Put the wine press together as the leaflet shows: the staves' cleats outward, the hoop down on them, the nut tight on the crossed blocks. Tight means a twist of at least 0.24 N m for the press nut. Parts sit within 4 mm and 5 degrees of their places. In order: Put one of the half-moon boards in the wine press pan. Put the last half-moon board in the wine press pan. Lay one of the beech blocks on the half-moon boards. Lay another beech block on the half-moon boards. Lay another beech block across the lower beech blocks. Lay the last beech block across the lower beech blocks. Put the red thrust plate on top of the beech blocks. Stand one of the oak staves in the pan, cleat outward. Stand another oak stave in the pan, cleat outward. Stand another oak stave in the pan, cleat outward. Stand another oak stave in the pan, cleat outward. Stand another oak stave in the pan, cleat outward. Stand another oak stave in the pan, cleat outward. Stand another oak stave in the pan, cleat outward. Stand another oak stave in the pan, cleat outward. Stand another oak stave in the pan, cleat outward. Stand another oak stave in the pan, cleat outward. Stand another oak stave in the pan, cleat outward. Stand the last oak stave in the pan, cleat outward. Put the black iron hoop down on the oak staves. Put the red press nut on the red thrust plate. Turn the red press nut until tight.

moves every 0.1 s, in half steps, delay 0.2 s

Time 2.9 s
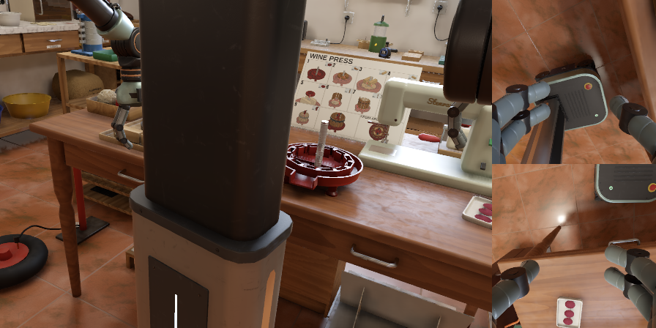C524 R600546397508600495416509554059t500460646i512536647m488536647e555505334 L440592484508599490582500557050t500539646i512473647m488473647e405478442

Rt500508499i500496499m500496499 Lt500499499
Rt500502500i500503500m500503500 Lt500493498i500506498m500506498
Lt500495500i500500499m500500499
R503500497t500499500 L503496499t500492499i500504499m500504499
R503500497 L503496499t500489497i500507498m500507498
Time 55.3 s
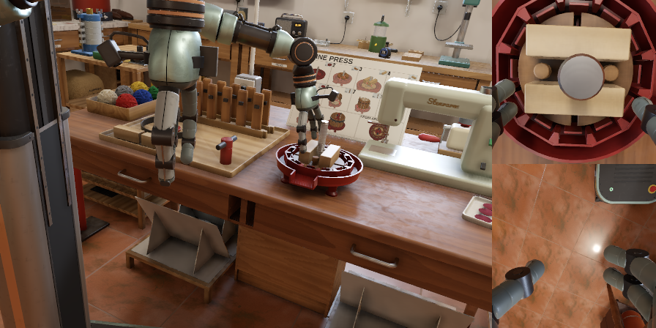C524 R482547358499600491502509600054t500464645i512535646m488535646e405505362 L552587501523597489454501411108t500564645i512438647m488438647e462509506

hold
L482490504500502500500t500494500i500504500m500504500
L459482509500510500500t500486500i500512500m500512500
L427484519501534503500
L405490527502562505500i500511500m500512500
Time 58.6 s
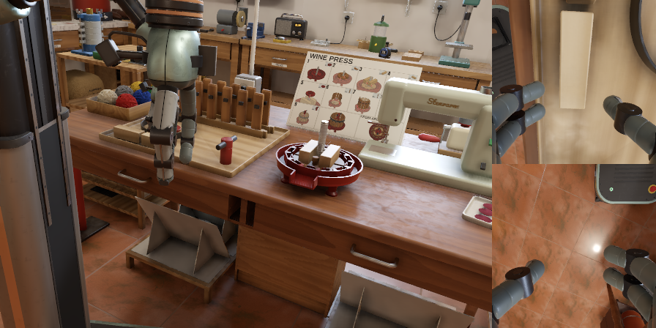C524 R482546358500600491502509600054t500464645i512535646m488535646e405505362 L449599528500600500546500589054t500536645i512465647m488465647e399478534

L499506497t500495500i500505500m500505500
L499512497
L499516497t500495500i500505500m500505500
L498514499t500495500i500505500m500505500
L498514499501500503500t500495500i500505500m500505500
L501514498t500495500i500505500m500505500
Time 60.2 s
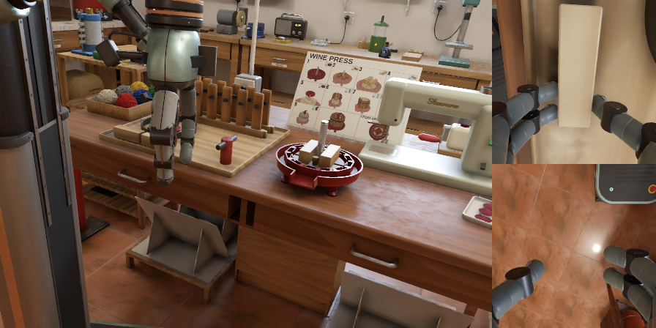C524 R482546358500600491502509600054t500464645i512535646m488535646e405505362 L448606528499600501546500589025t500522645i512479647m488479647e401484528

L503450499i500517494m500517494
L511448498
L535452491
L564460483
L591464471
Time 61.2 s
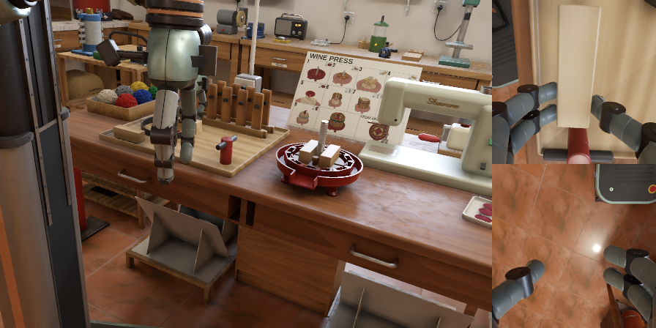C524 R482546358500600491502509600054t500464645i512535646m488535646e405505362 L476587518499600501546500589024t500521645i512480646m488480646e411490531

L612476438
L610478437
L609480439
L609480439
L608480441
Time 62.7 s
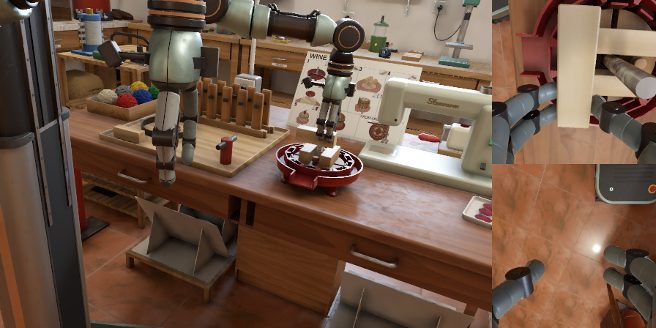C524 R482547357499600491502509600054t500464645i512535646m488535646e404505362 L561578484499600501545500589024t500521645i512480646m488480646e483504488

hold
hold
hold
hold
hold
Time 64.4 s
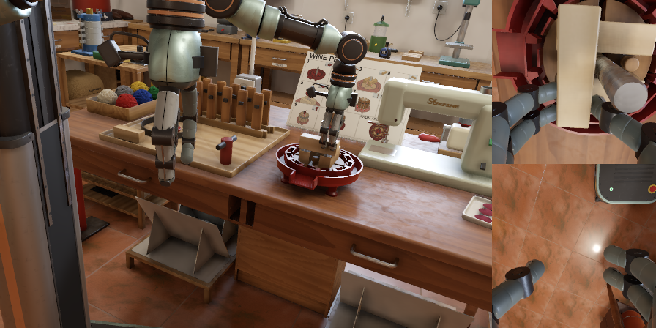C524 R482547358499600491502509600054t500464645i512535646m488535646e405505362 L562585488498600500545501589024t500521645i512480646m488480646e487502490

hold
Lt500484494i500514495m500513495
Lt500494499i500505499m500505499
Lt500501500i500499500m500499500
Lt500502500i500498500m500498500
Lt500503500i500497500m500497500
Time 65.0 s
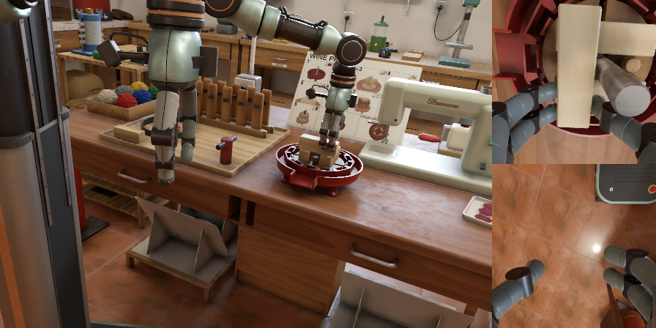C524 R482547358499600491502509600054t500464645i512535646m488535646e405505362 L562585488498600500545500589026t500522645i512479647m488479646e487502490

Lt500504500i500496500m500496500
Lt500505500i500495500m500496500
Lt500503500
Li500498500m500498500
hold
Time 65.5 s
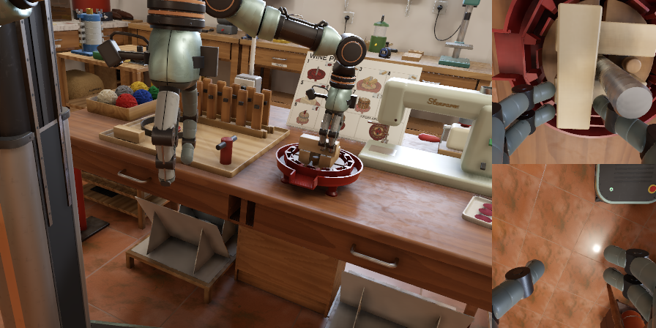C524 R482547358499600491502509600054t500464645i512535646m488535646e405505362 L562585488498600500545500589037t500528645i512474647m488474647e487502490

L498496499
L498484499
L498472499
L499464502
L497464501
L498476499
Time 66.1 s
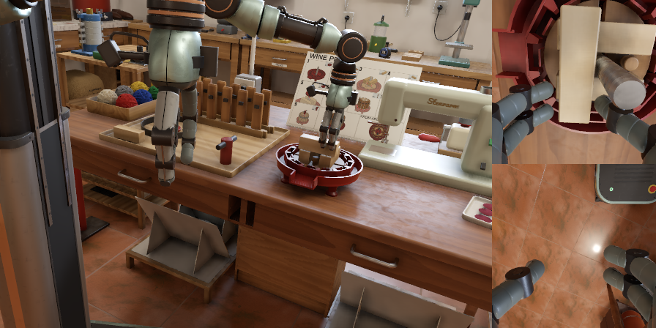C524 R482547358499600491502509600054t500464645i512535646m488535646e405505362 L562581488498600500545500589038t500528645i512473647m488473647e485503490

hold
hold
hold
L498482510t500509500i500492500m500492500
L493466525498496499500t500517500i500483500m500483500
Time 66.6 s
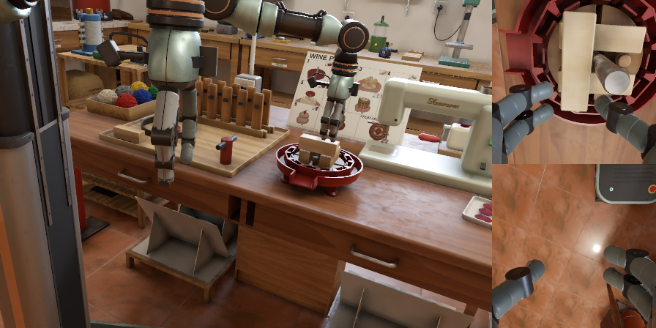C524 R482547358499600491502509600054t500464645i512535646m488535646e405505362 L562578488498600500545500589038t500528645i512473647m488473647e485504490

L472466549498482499500t500524500i500476500m500476500
L443476569499464497500t500525500i500473500m500473500
L417492572499438496500t500521500i500479500m500478500
L402502565498416493500
L396510552501402492500
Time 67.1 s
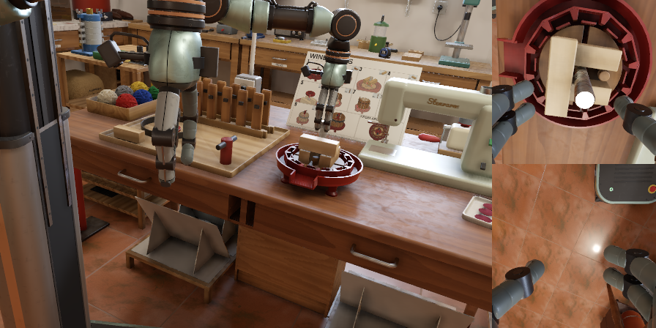C524 R482547357499600491502509600054t500464645i512535646m488535646e404505362 L554571499500600499527501596090t500554646i512447647m488447647e472508502

L398512542503398491500
L402512535503398491500
L401514532505396493500
L400516530506396494500
L397516531508394495500
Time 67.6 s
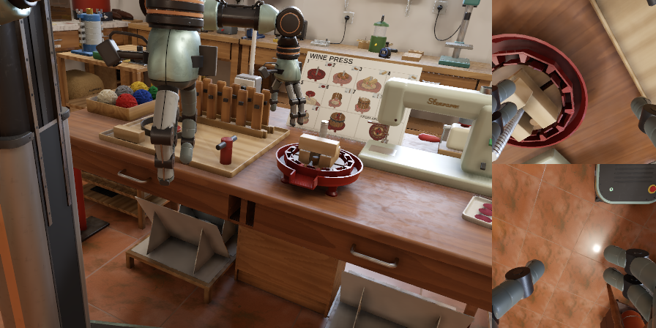C524 R482546358499600491502509600054t500464645i512535646m488535646e405505362 L528574512507600505441500581108t500563646i512439647m488438647e443507517

L398516529508396496500
L401516528509396499500
L401516526510396502500
L401516526510396502500
L399516525509396503500
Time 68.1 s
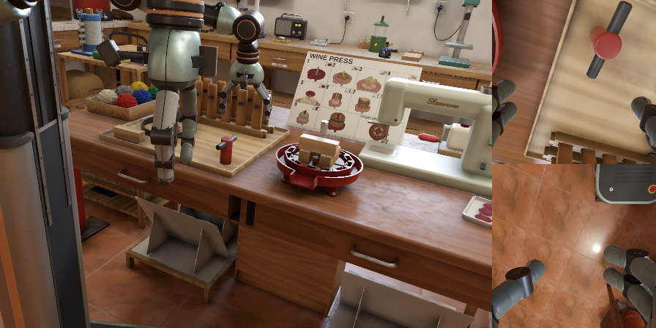C524 R482546358499600491502509600054t500464645i512535646m488535646e405505362 L501579521500599517400500498108t500563646i512439647m488438647e424501523

L399516527508396507500
L401516526505396508500
L398518529505394508500
L401516528505396508500
L403516529503398510500
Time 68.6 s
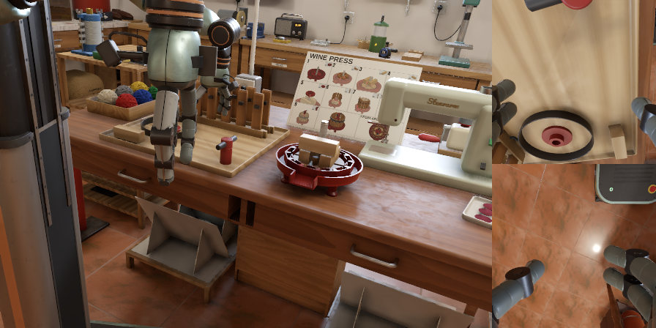C524 R482546358499600491502509600054t500464645i512535646m488535646e405505362 L473584528478597513446499416108t500563646i512439647m488438647e416490535

L401516528500398511500
L400516530498398510500
L400514530497398509500
L397516531495398509500
L395518532494406506500
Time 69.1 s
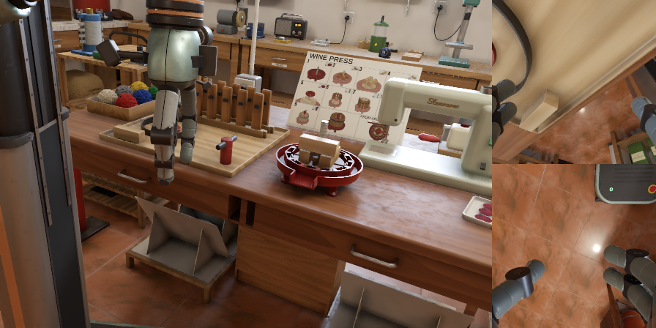C524 R482546358499600491502509600054t500464645i512535646m488535646e405505362 L446589536468594487537500407108t500563646i512438647m488438647e413471549

L397520533494420504500
L406522532497442503500
L430522524497468501500
L457524514500486500500
L483522505500496500500
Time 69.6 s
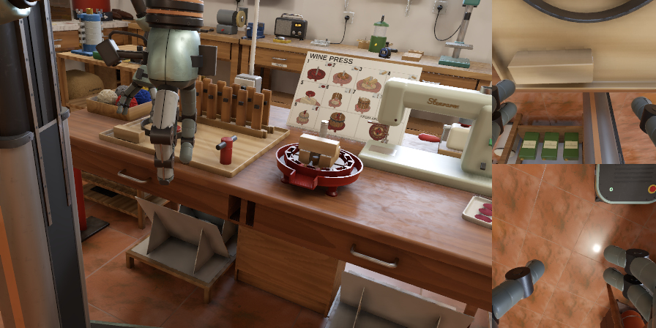C524 R482546358500600491502509600054t500464645i512535646m488535646e405505362 L420594545481591464589500454108t500563646i512438647m488438647e407468548

L498512499
hold
L501500496
hold
L501500498
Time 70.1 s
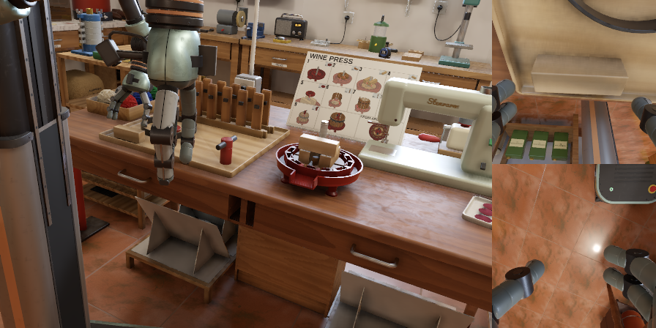C524 R482546358500600491502509600054t500464645i512535646m488535646e405505362 L417598546483591463590500457108t500563646i512438647m488438647e406471545

L501510498
L503520497
L504528495
L502530494
L501526496
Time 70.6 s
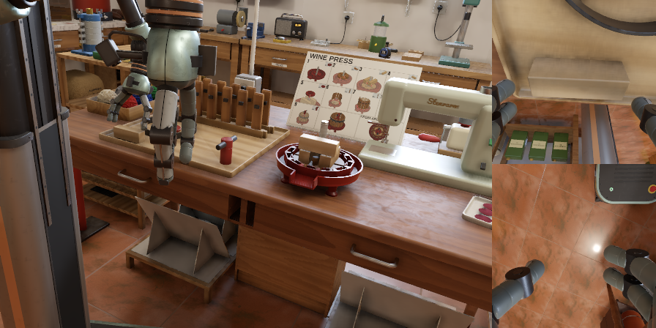C524 R482546358500600491502509600054t500464645i512535646m488535646e405505362 L417601546483591463590500457108t500563646i512438647m488438647e407476542

L501518498
L500510500
hold
hold
hold
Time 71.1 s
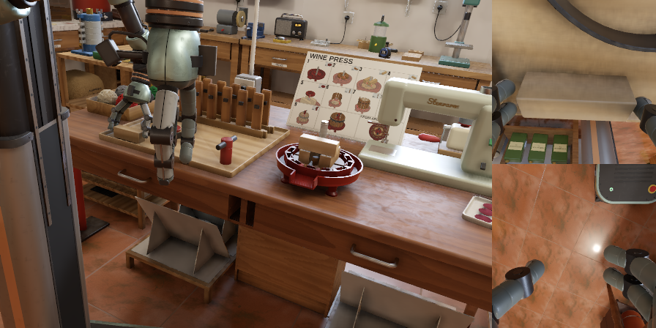C524 R482546358500600491502509600054t500464645i512535646m488535646e405505362 L417607545483591463590500457108t500563646i512438647m488438647e409481539

hold
L501498498
L503498497
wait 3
Lt500494500i500504500m500504500
hold
hold
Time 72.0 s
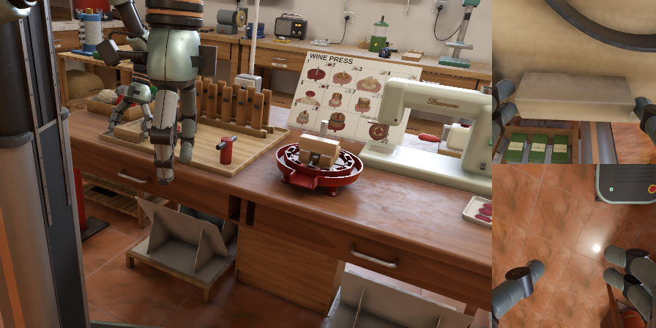C524 R482546358500600491502509600054t500464645i512535646m488535646e405505362 L417607545483591463590500457107t500562646i512439647m488438647e409481539

Li500504500m500504500
Lm500504500
Lt500503500i500504500m500504500
Li500498500m500499500
Lt500492501i500505501m500505501
Lt500480501i500514501m500514501
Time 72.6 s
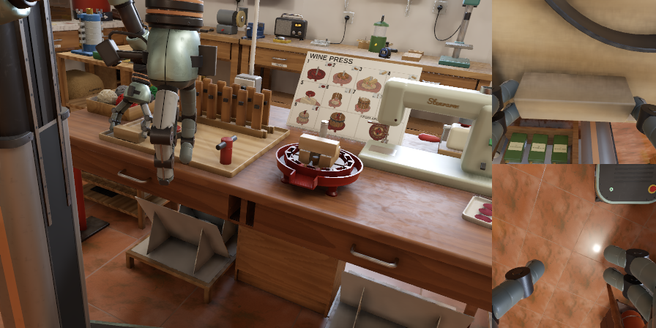C524 R482546358500600491502509600054t500464645i512535646m488535646e405505362 L417607545483591463590500457099t500560646i512444647m488444647e409481539

Lt500472499i500520500m500520500
Lt500475499i500520500m500520500
Lt500475499i500520500m500520500
L500486500
L500468500
L503454499
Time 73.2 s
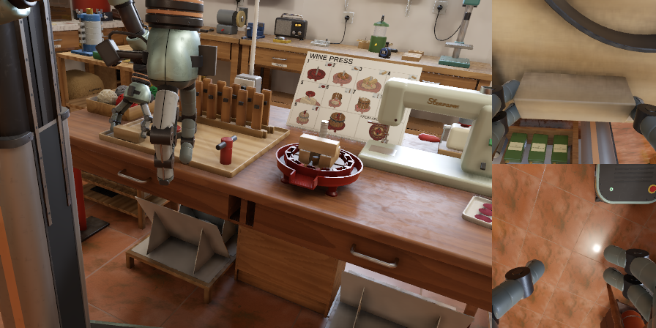C524 R482546358500600491502509600054t500464645i512535646m488535646e405505362 L417607545483591463590500457094t500556646i512445647m488445647e409480540

L503452497
L521458495500502500500
L550468490500506500500
L583476487500520500500
L606480483499540502500
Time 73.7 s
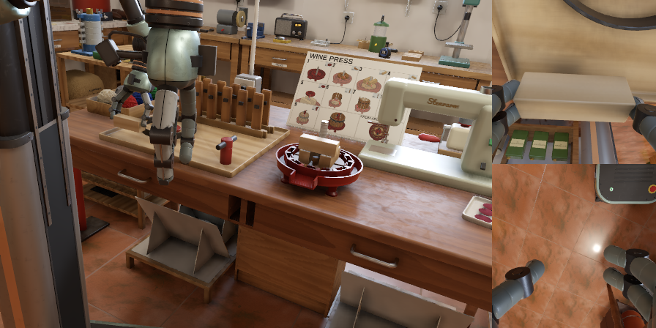C524 R482546358500600491502509600054t500464645i512535646m488535646e405505362 L421596545482591464590500456094t500556646i512445647m488445647e408469548

L623478478499560502500
L631478477500578500500
L627478478500586500500
L628476476500588500500
L627476473500588500500
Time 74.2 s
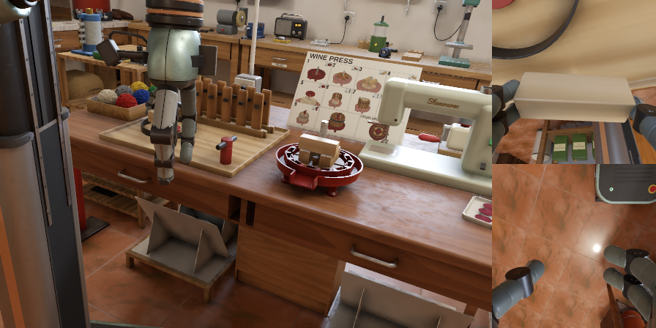C524 R482546358499600491502509600054t500464645i512535646m488535646e405505362 L450591540466591477557500418094t500556646i512445647m488445647e420479547

L625476473500588500500
L623476472500586500500
L623478470500588500500
L620478469500588500500
L620478467500588500500
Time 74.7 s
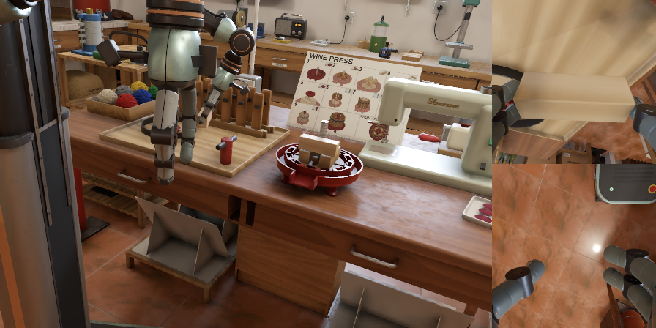C524 R482546358499600491502509600054t500464645i512535646m488535646e405505362 L484585534460591508479499402094t500556646i512445647m488445647e436501528

L618478466502588501500
L615480465503588499500
L615482463501588498500
L615484463500588500500
L616484461500590500500
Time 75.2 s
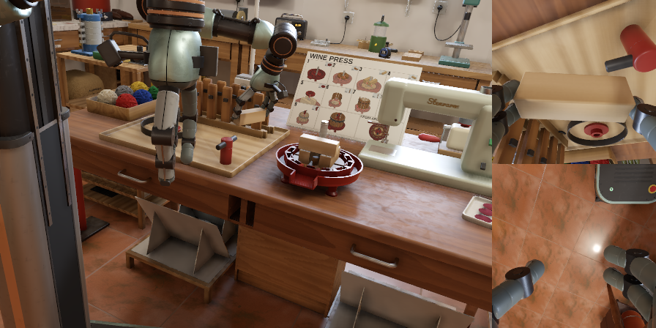C524 R482547358499600491502509600054t500464645i512535646m488535646e405505362 L517579525479591535414500448094t500556646i512445647m488445647e453511506

L615486458500590500500
L610490455499582497500
L607494449499572497500
L590500450501554498500
L570508453500534500500
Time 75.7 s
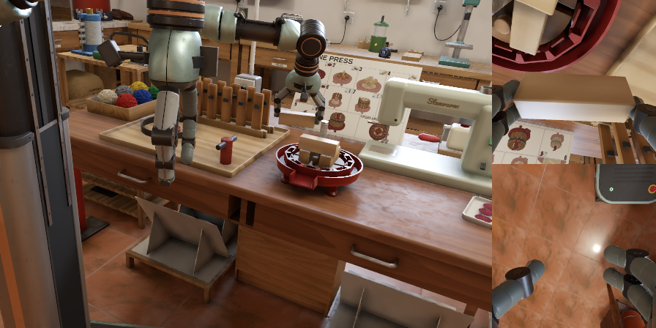C524 R482547358499600491502509600054t500464645i512535646m488535646e405505362 L549576514509591539403499524094t500556646i512445647m488445647e467510493

L546514461498518499500
L520516473
L503514486
hold
hold
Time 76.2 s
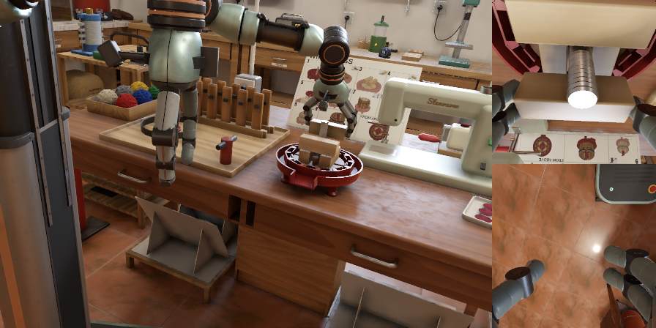C524 R482547357499600491502509600054t500464645i512535646m488535646e405505362 L563580503517592536411499545094t500556646i512445647m488445647e475508487

hold
L498498499
hold
hold
L496498501
hold
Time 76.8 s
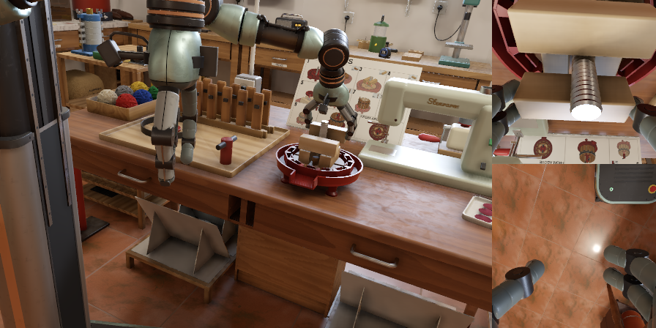C524 R482547358499600491502509600054t500464645i512535646m488535646e405505362 L563580503518592536411500545094t500556646i512445647m488445647e475508487

hold
hold
L494508500505500498500
L490518498508500496500
L488524498
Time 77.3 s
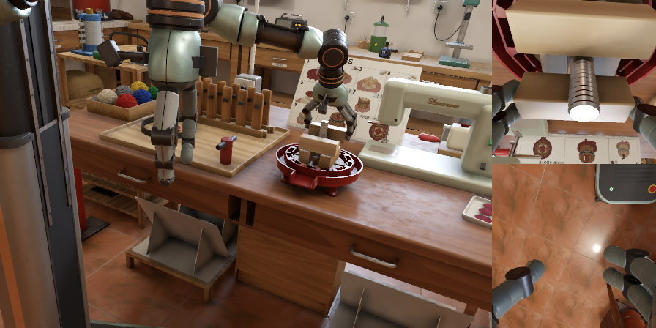C524 R482547358499600491502509600054t500464645i512535646m488535646e405505362 L563581503518591537411500545094t500556646i512445647m488445647e475508486

L494520498503500499500
L496512499
hold
hold
Lt500487501i500510501m500510501
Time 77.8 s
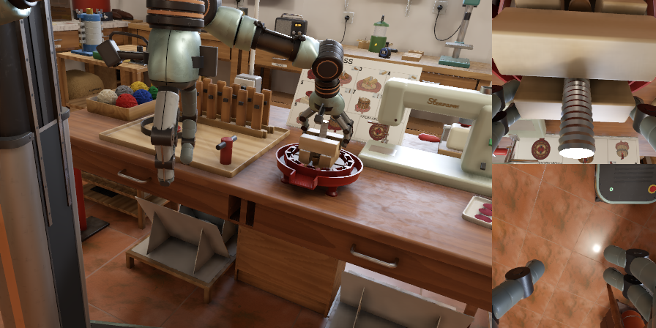C524 R482547358499600491502509600054t500464645i512535646m488535646e405505362 L561585503520590540411500545094t500556646i512445647m488445647e474508485

Lt500501500i500500501m500500501
Lt500502500i500499500m500498500
Lt500502500i500498500m500498500
Lt500503500i500497500m500497500
Lt500505500i500495500m500495500
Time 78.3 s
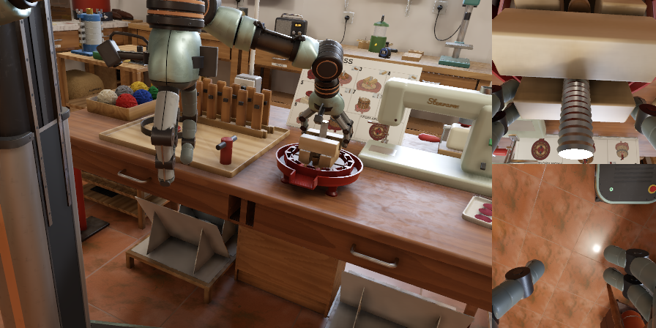C524 R482547358499600491502509600054t500464645i512535646m488535646e405505362 L561585503519590540411499545099t500559646i512443647m488443647e474508485

Li500495500
Li500497499
Lm500499499
hold
L499490502t500499500
L499478502
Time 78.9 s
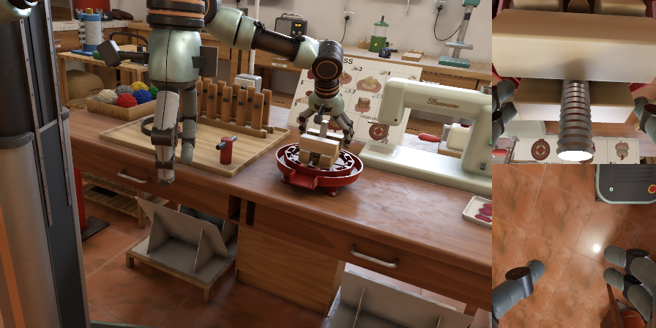C524 R482547358499600491502509600054t500464645i512535646m488535646e405505362 L561585503519590540411499545109t500564646i512438647m488438647e474508485

L497468501
L498462499
L498468499
hold
hold
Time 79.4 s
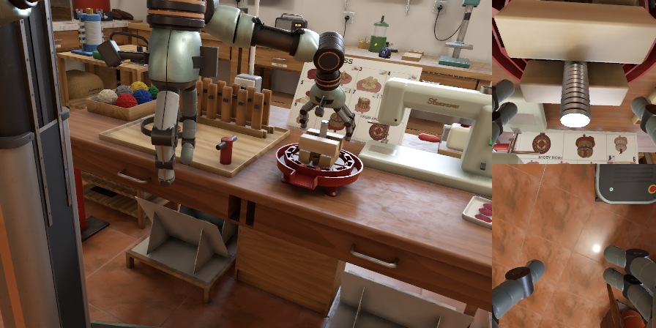C524 R482547358499600491502509600054t500464645i512535646m488535646e405505362 L561579503519590540411500545108t500563646i512438646m488438646e472509485

hold
hold
L490488516500498500500t500492500i500509500m500509500
L475478534498494499500t500488500i500512500m500513500
L452484557496476501500i500512500m500512500
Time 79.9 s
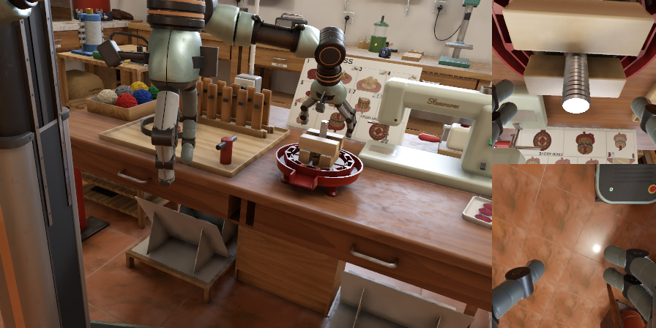C524 R482547357499600491502509600054t500464645i512535646m488535646e405505362 L561577504519590540410499544105t500562646i512439646m488440646e472509486

L428494576493454502500t500493499i500512500m500512500
L410504585489428502500t500496499i500513500m500513500
L400510583485406501500t500496500i500512500m500512500
L396514575485396499500t500494500i500512500m500512500
L390516571484394496500t500492500i500511500m500510500
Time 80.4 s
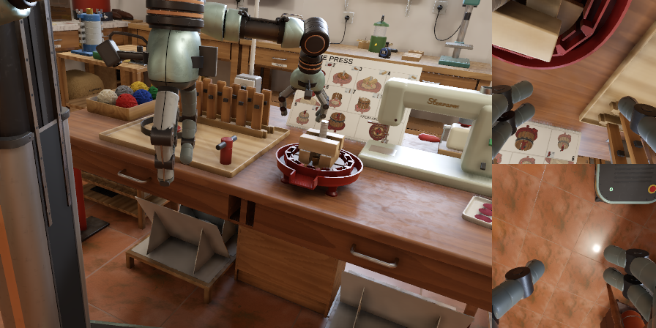C524 R482546358499600491502509600054t500464645i512535646m488535646e405505362 L541576523499593536400501495073t500549645i512459646m488459646e463510503

L385518567486394493500t500491500i500505500m500505500
L384518562487396489500t500491500i500505500m500504500
L380520561490394488500t500496500i500501500m500501500
L381520559492394487500t500495499i500506499m500506499
L380520555495394483500t500497500i500501500m500501500
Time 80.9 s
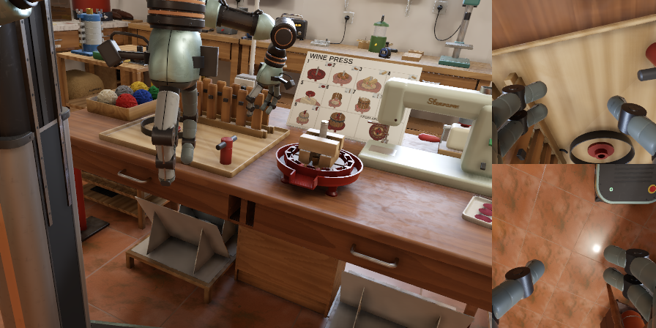C524 R482546358499600491502509600054t500464645i512535646m488535646e405505362 L511582541481597512448501415053t500538645i512468647m488468646e446500531

L379520552498394482500t500495500
L377522552500392483500t500496501
L379522552502394484500t500495500i500504500m500504500
L382522549505400485500t500488497i500510498m500510498
L377524552509406488500t500499500i500499500m500499500
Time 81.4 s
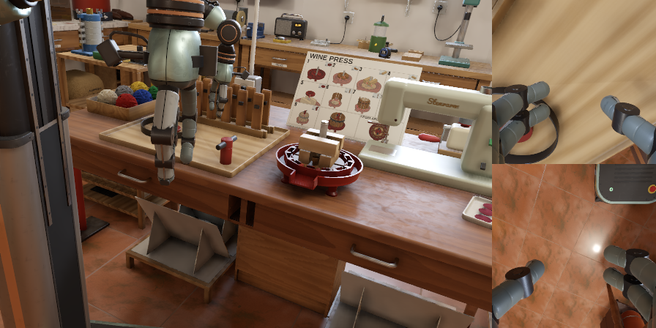C524 R482546358499600491502509600054t500464645i512535646m488535646e405505362 L479588555493600497541500409045t500533645i512470646m488470646e426475553

L384526552507436492500
L393528551504464495500i500494501m500494501
L412530545503484499500
L429530538
L457528525
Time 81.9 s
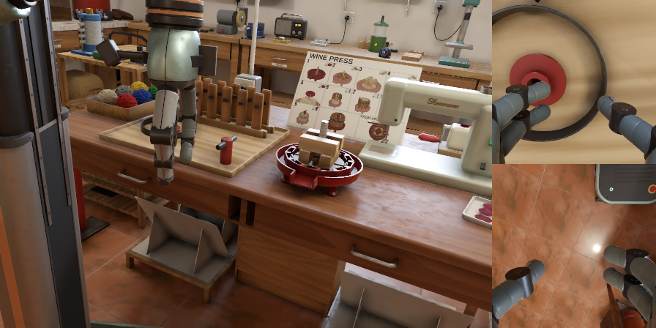C524 R482546358500600491502509600054t500464645i512535646m488535646e405505362 L450596570500600500581500442044t500531645i512470646m488470646e416467553

L478522513
L494512504
L498504499500500500500
hold
hold
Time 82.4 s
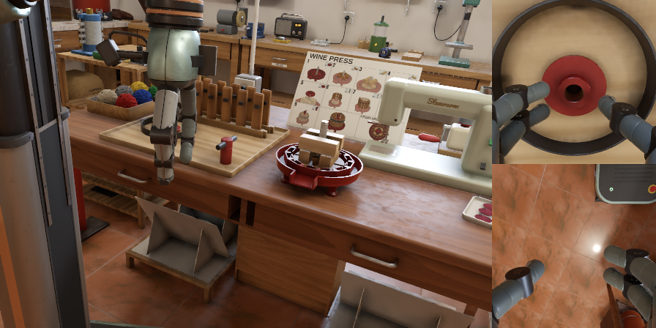C524 R482546358500600491502509600054t500464645i512535646m488535646e405505362 L444601574500600500581500442044t500531645i512470646m488470646e415473549

hold
hold
L503496499
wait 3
L499514496500504500500
L498530493500508500500
